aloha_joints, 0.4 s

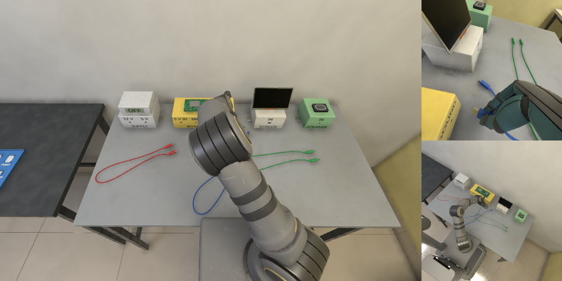R joints -51 45 -43 99 10 41 133, 535 74 66, 48 23 -84, -31 -86 -41, 4, tips 12 30 105, 16 46 106, 4 46 105. Torso joints 525. Base. Head 0 54. Camera 13 159 707, 59 0 -81, 0 -100 0
[-0.891, 0.781, -0.751, 1.721, 0.170, 0.707, 2.320, 0.04, 0.012, 0.030, 0.105, 0.016, 0.046, 0.106, 0.004, 0.046, 0.105, 0.525, 0.000, 0.000, 0.000, 0.000, 0.943]

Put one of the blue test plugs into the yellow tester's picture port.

[-0.659, 0.493, -0.470, 2.009, 0.424, 0.416, 1.989, 0.00, 0.016, 0.050, 0.096, 0.017, 0.030, 0.099, 0.004, 0.041, 0.102, 0.525, 0.000, 0.000, 0.000, 0.000, 0.943]
